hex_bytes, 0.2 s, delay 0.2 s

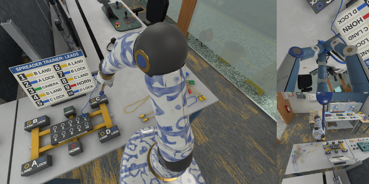R -199 574 485, -30 86 42, -71 -50 50, 4, tips 0 -6 144, 12 3 146, -11 4 147. Base. Camera 1584, 0 81 58, 100 0 0

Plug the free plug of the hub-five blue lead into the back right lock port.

89178093F7648328A2FFF80080080080080080080F8007F9800800800
